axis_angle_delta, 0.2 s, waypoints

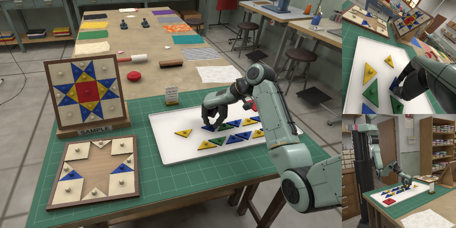R 553 -223 35, 0 0 -100, 94 34 0, 0, tips 19 41 149, 22 69 150, 8 52 86, -14 49 76. Base. Camera 245 339 583, 53 -57 -63, -73 -69 0

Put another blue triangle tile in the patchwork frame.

position: 0.2 0.2 2.1; gripper: 0.0; thumb: 0.1 0.5 -0.2; index: 0.1 -0.5 -0.2; middle: 0.0 0.0 -0.4; ring: 0.0 0.0 -0.2
